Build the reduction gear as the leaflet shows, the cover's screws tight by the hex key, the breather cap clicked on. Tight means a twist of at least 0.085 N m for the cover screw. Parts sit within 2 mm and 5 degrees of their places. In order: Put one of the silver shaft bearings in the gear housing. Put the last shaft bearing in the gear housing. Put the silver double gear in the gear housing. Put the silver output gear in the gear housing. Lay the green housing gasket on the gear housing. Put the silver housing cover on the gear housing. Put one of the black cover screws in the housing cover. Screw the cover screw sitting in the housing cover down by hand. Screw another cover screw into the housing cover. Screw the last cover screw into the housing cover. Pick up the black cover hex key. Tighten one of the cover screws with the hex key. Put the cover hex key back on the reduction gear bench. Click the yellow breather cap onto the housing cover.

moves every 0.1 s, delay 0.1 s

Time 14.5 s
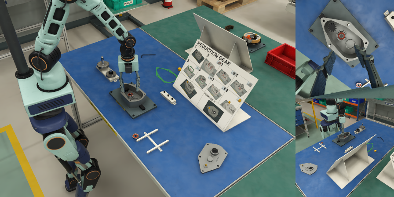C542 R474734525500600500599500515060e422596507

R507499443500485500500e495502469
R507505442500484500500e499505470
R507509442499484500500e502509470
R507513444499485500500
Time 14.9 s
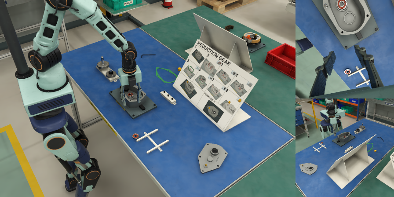C542 R477736503500600501594500535060e421598493

R507517445499485500500
R507519448499486500500
R506520454500487500500
R504516466500490499500
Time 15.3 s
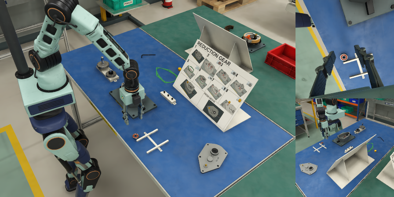C542 R479744480499600501584500554060e424605479

R503510479499494499500e502509485
R501505491
hold
R500500500
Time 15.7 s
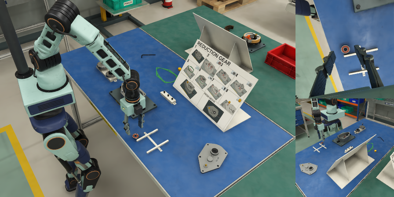C542 R480747475500600500581500559060e425608475

hold
hold
hold
R501504500500500500486
R502508499
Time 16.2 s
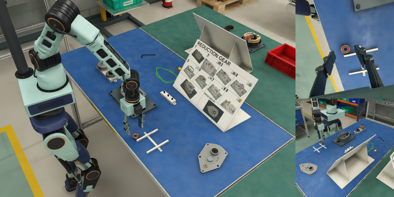C542 R480747474500600500581500559060e425608475

R502513498
R502516498
R502516498
R502514499500499500500
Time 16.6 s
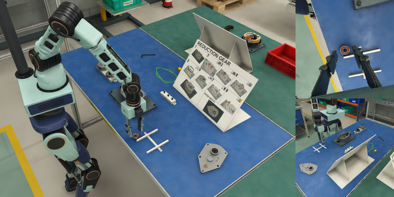C542 R481753474500600500581500559046e429612473

R501509500
R500505500
hold
hold
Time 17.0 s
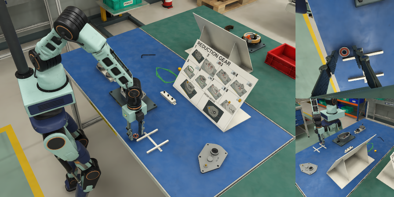C542 R481757474500600500580500559046e431614473

hold
R500500500500500500481
hold
hold
hold
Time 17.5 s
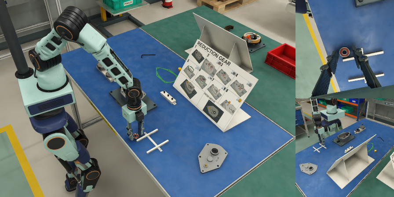C542 R481757474500600500580500559032e431614473

hold
hold
R500500500500500500494
hold
hold
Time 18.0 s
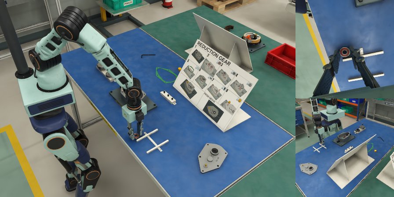C542 R481757474500600500580500559031e431614473

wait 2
R500497500
R500492501
R499482508
R499473518
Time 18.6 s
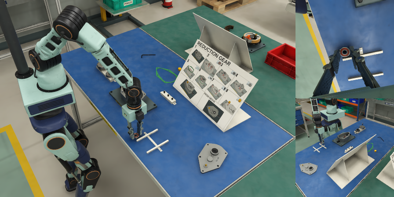C542 R481753475500600500580500559031e429611475

R498469533500501500500e486479521
R498469546e488479526
R497473555e491481531
R497478561500501501500e495485531
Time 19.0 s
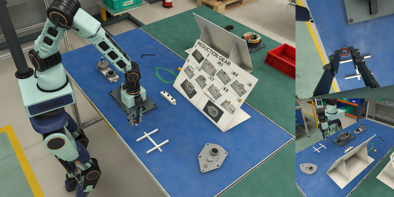C542 R481741490500600500581500559031e424602486

R497483563
R497488562501501500500
R497494560
R498500555501501500500
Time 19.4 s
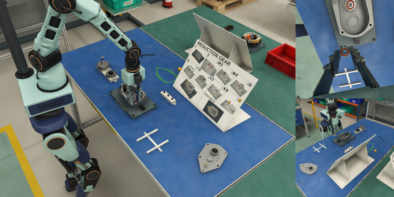C542 R479734517500600499582500557031e424598500

R498504542
R499506527e511505507
R499504512
R500501503
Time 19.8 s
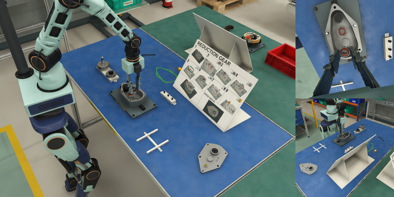C542 R479736534500600500582500557031e428599505

hold
hold
R501504500500500501500
R501509500
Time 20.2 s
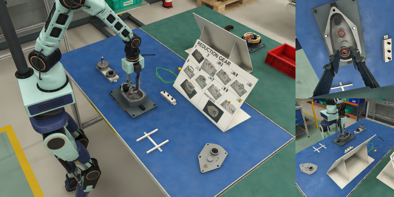C542 R479736534500600500582500557031e429600504

R500515499
R500519499
R500521500
R500520500
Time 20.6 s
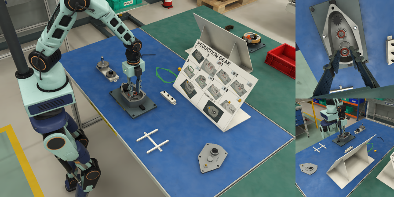C542 R479743534499600500582501557031e435603505

R500515500
R500509500
R500504500
hold
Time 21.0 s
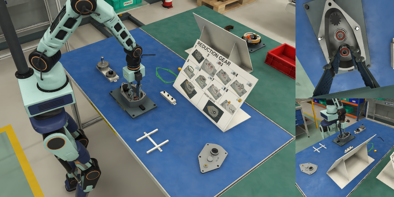C542 R479749534499600500582501557031e438606506

R500500500
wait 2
R500500500
R500501500
R500503500
R500504500
R500504500
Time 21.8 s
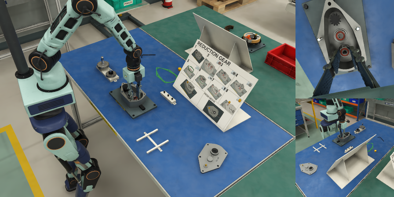C542 R479750534499600500582501557031e439606506

R500504500
R500504500
hold
R500501500
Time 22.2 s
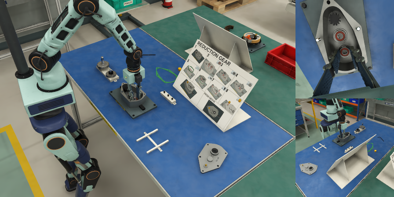C542 R479751534499600500582500557031e440607507

hold
hold
R500501500500501500510
R500501500500501500507
hold
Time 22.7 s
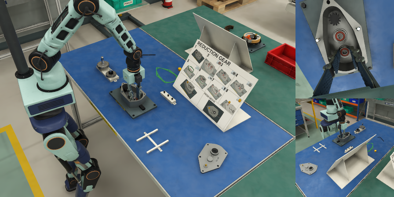C542 R479752534500600500583500556037e440607507

hold
hold
hold
R500496500
R500490500
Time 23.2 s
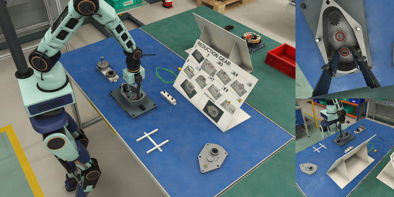C542 R479751534500600500583500556038e439607507

R499480501
R497471504501499501526e481487491
R491469514504499504500
R484473525508499506500
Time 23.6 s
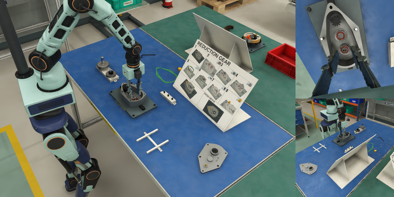C542 R477740536497600503582501557049e432602504

R475482539512498509500
R468491549516497512500e507508482
R465497555518496513500e517516480
R465499555518497513500e523522481
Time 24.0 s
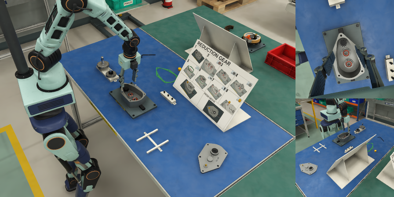C542 R466734553485597520580500559064e433603498

R463501557518497514500e529529482
R464503556517497514500e534536484
R466506553517497513500
R468508549516497512500
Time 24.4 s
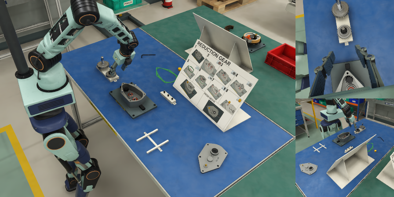C542 R451735577465584541577501564064e446617492

R475507537512498510500
R484506525508499507500
R492504512
hold
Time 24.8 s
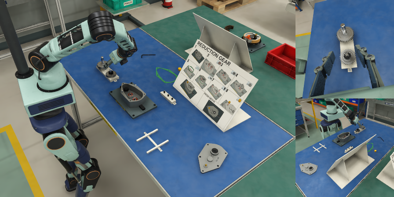C542 R442738591454572552575501566064e455628492

hold
hold
R500504501501500500466
R500510501
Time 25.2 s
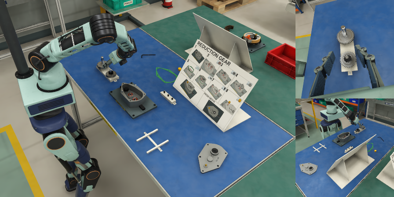C542 R442738591454572552575500566064e455629492

R501515500
R500517500
R500514500
R500510500
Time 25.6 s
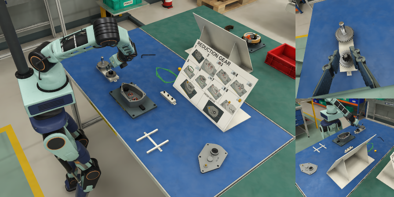C542 R442745592454572553575500566030e458634493

R500505500
hold
hold
R500500500500500500470
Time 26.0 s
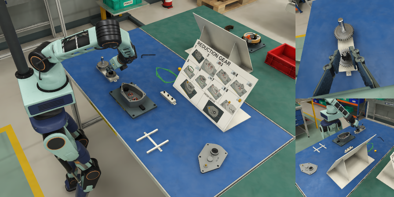C542 R442747592454572553575500566030e459635493

hold
hold
hold
hold
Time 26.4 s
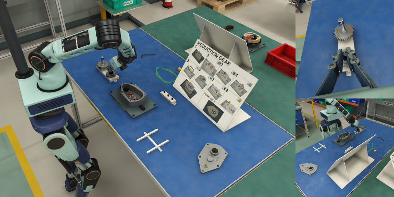C542 R442747592454572553575500566011e459635493

hold
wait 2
R501497500
R501493499
R502485496500502500500
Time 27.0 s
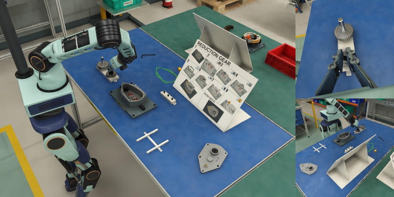C542 R442746592454572552575500566011e458634493

R505478492500505500500e486485483
R510472482500511500500
R517469472501516501500
R523470462501521501500
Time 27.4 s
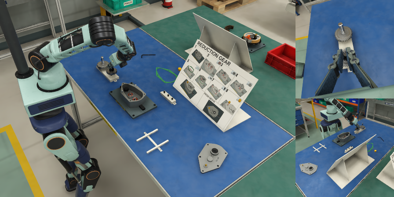C542 R447734584464572559585500553011e448624482

R526476457501524501500
R528482454500527501500
R528487454500527501500e452488466
R529493454500527501500
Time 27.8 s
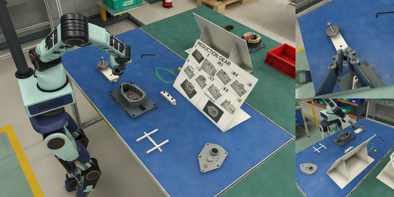C542 R459725564489572569599500516011e425616465

R528498454501526500500
R526505458500524500500
R521511466500519500500
R515517478500513500500
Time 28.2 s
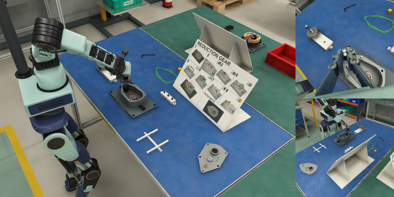C542 R469726547512571570599500483011e412616456

R508519487500508500500
R503515495
R500509499
R500504500
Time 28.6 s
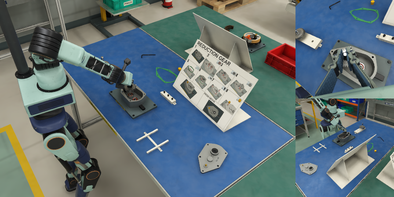C542 R472734542519571568596500473011e414621452

hold
hold
hold
R499501499499499500500
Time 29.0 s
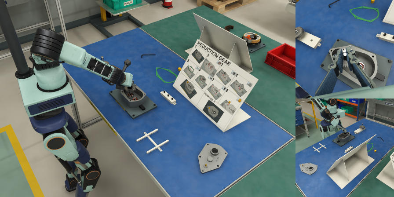C542 R472734542519571568596500473011e415621452

R500504499498499501500
R500507499498499501500
R500508499
R499507500
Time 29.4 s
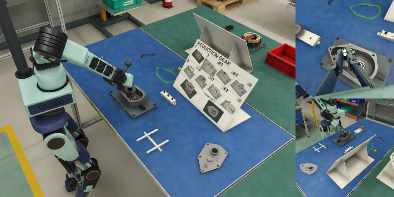C542 R472737542517573566597501475011e417622454

R499505500
R500502500
R500500500500499500500
hold
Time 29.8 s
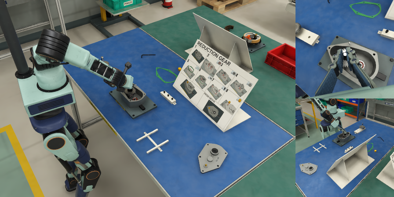C542 R472739542516573567597501476011e418623453

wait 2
R500500499
R500502499
R500503500
R500504500
